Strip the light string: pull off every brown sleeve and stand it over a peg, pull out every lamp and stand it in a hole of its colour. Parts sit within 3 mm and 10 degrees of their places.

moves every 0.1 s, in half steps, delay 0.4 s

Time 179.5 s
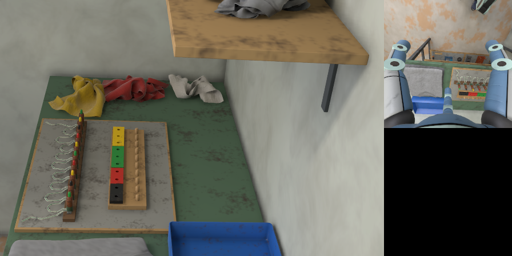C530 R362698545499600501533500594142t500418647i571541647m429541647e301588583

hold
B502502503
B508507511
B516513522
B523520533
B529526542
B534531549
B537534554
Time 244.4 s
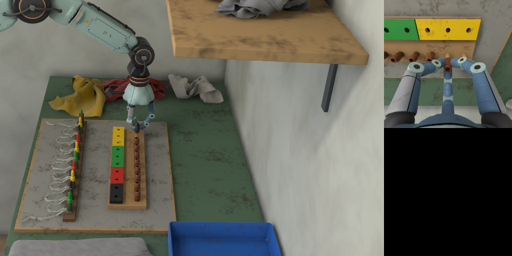C530 R478745676500600500542500591010t500486646i512507646m490506646e405641653

R502528500t500510495i489491493m510493494
R502524500t500509495i490492493m510494494
R500520500t500509496i491493494m509494495
R498514500m508495495
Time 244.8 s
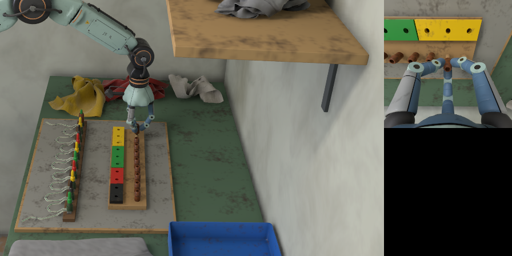C530 R478747676500600500542500591011t500485646i512506646m489506646e406641653

Ri492493495
Rm507495496
hold
hold
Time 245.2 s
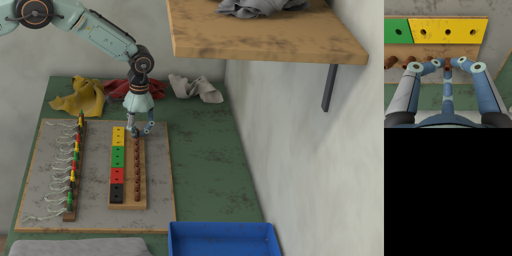C530 R478752676500600500542500591012t500485646i512506646m489505646e407644653

Rt500504498i496497498m504497498
Rt500499500i499500500m501500500
Rt500498500i502501500m498501500
Rt500497500i502501500m497501500
hold
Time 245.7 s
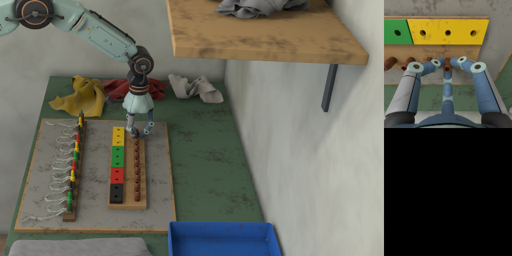C530 R478752676500600500542500591012t500485647i513506646m489506646e407645653

hold
R500488500t500498500i503502500m496503500
R500464500
R489454504m497503500
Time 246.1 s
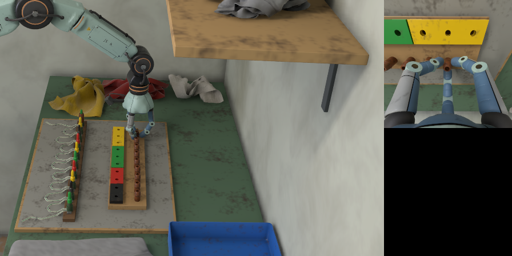C530 R478752676500600500542500591017t500482647i514507646m487507646e407645653

R470468509i501502500
R448482518
R427486527
R412486532
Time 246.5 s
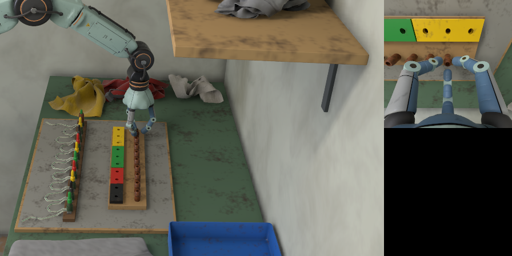C530 R478747676500600500542500591023t500480647i517509646m483509646e406642653

R407484534
R409484534
R407486534
R412486532
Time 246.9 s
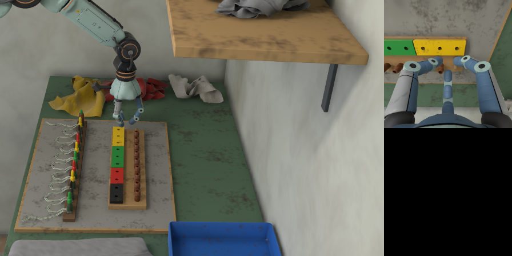C530 R465743681500600500542500591025t500480647i517510646m483510646e400631654

R418486529
R433492524
R453502517
R472506510
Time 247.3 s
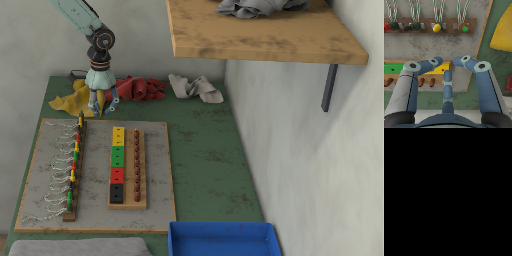C530 R445739688501600500542500591025t500480647i517510646m483510646e390618658

R489504504
hold
hold
hold
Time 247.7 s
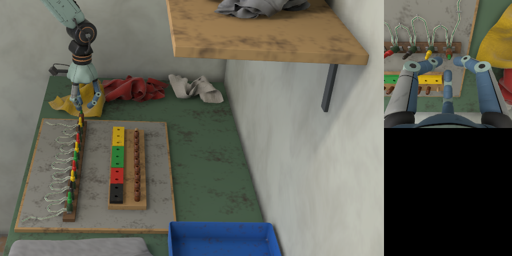C530 R432738692500600500542500591025t500480647i517510646m483510646e382612660

R500512500
R500526500
R502536500
R502542500t500505500i497498500m504498500
R500534498
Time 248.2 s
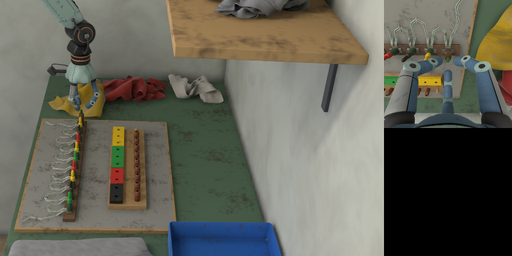C530 R431739693500600500542500591025t500480647i517510646m483510646e382612661

R500524500t500505500m504498500
R500510500t500505500i497498500m504497500
Rt500503500i497498500m504497500
R500500500t500500499i497498501m504497500
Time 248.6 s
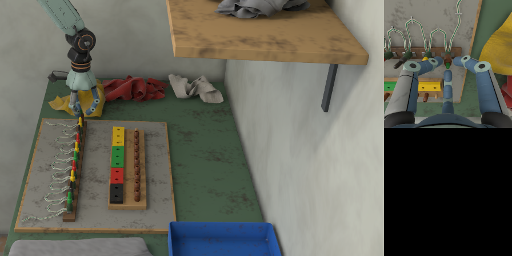C530 R431746693500600499542501591024t500480647i517510646m483510647e385616662

Rt500505498i496497498m505497497
R500498500t500514493i485491491m516491490
R500492500t500523488i476486482m525486481
R500484500t500524485i473484479m527485478
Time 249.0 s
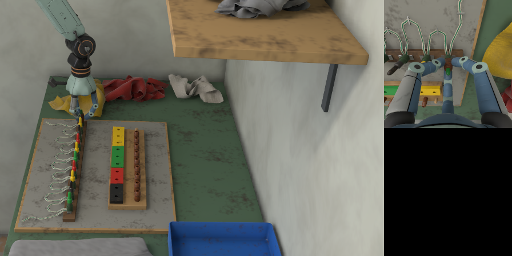C530 R431749692500600500542500591015t500485647i514508647m487507647e387617663

R500472500t500523486
R498464500m525485480
R500464500
R500462500i474483480m525485481
R502462500
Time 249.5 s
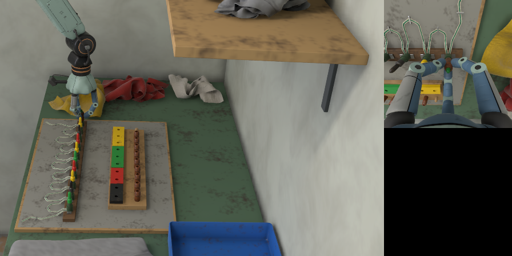C530 R431747692500600500542500591010t500487646i512508646m490506645e386617663

R519472497
R539484494
R564500490
R581512489
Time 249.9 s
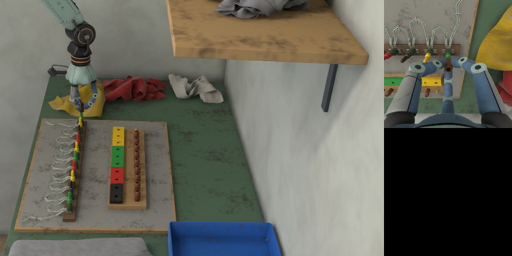C530 R431738692500600500542500591010t500488646i512508646m490506645e383612661

R589518486
R589516486
R589516486i475482479
R589518486
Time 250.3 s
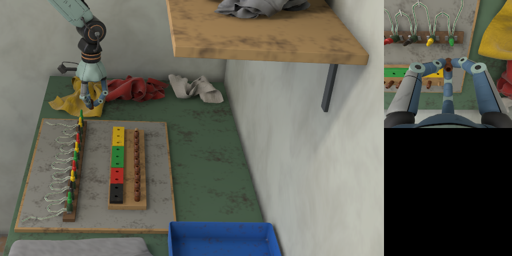C530 R442736691500600500542500591010t500488646i512508646m490506645e385613659

R583518487
R575518488
R556518493
R537516496
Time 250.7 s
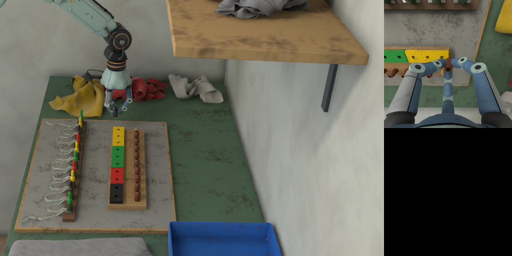C530 R461740688499600500542501591010t500487646i512508646m490506645e395626659

R518508499
hold
R500500500
hold
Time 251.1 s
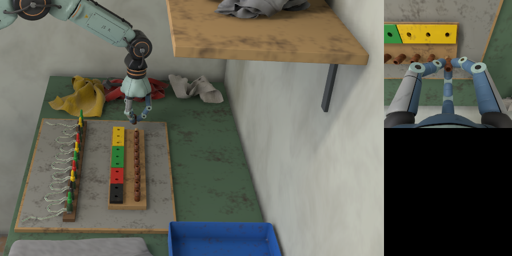C530 R476744686499600500542500591010t500487646i512508646m490506645e404640658

R500502500t500520488i477483481m522486484
R498512500t500517490i480485484m519488487
R498524498t500515492i482486487m516490490
R498530498t500514493i484487489m515491491
R500526500t500514493i485488490m513492492
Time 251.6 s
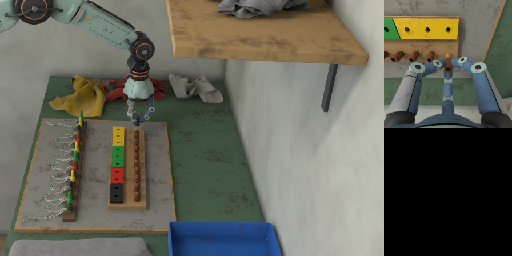C530 R477745686500600500542500591010t500487646i512508646m490506645e405643658

R500520500t500511495i489490492m510493494
R500514500t500509496i491492494m507495496
hold
Ri491492495m506495497
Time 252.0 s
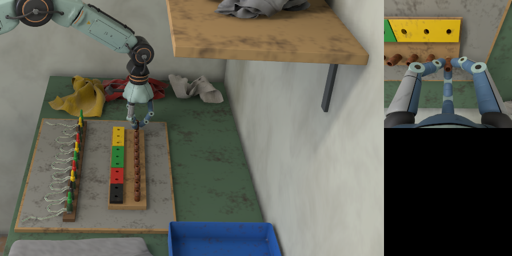C530 R477749686500600500542500591011t500487646i512507646m490506646e406645658

hold
hold
Rt500505498i496496497m503498498
Rt500499500i499500500m501500500
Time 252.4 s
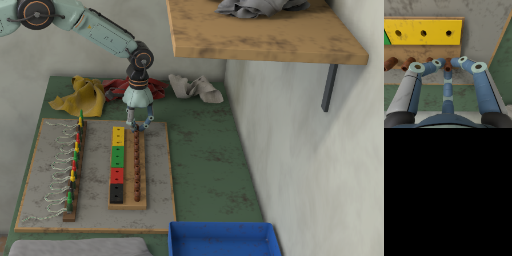C530 R477752686500600500542500591012t500486647i513507646m489506646e406647658

Rt500498500i502501500m498501500
Rt500496500i503502500m497502500
hold
hold
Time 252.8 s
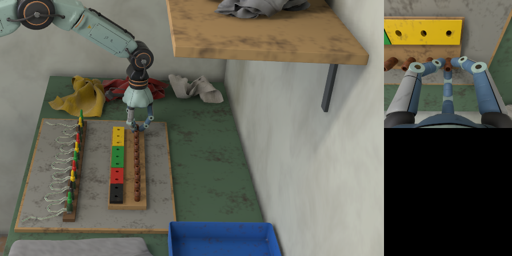C530 R477752686500600500542500591013t500486647i514507646m489507646e406647658

Ri499500500m498501500
Ri499500500
R500486500t500498499i501501500m497502500
R500462500
R489456502
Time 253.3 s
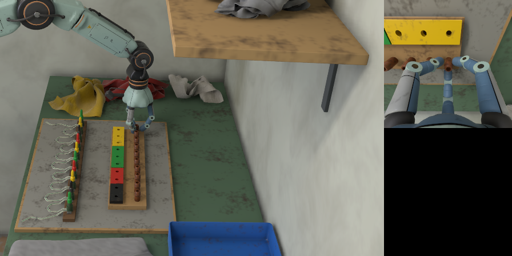C530 R477752686500600500542500591020t500482647i516509646m486508646e406647658

R471470503t500499500
R448482508
R427484512
R415484512
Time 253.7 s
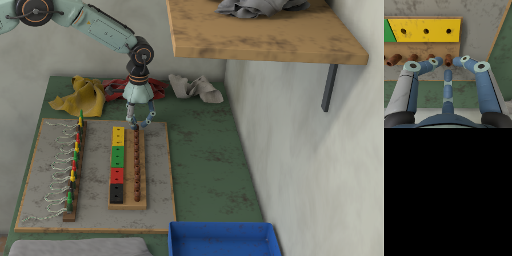C530 R477747686500600500542500591023t500480646i517510646m483510646e405645658

R413486514
R411486514
R411486514
R415486512
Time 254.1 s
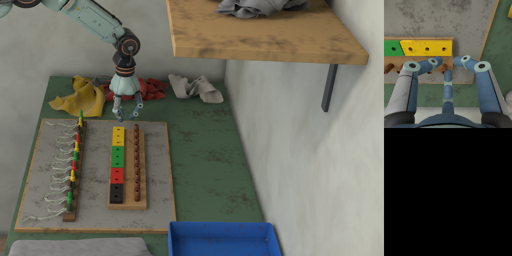C530 R464742688500600500542500591025t500480646i517510646m483510646e399632658

R419486513
R435492512
R454502507
R473508504
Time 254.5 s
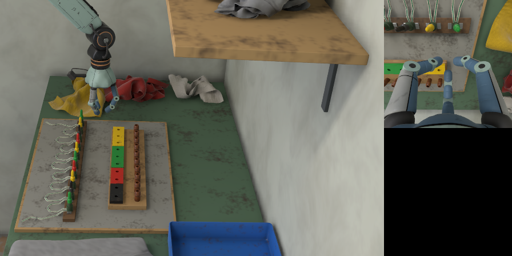C530 R444739690501600500542500591025t500480646i517510646m483510646e390619659

hold
hold
R500500500
hold
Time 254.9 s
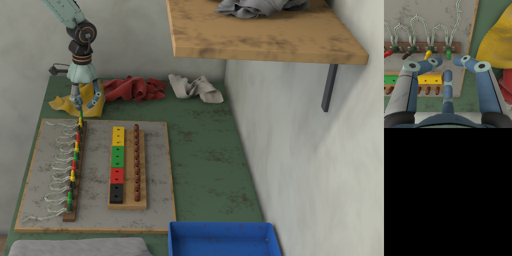C530 R432738692500600500542500591025t500480646i517510646m483510646e382612660

R500506500
R500518500
R500530500
R500540500
R500538500t500504500i497498500m504497500
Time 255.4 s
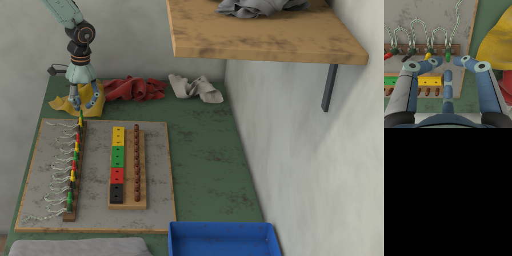C530 R431739692500600500542500591025t500480646i517510646m483510646e382612660

R500526500
R500516500t500504500
Rt500504500i497498500m504498500
Rt500504500i497498500m504498500
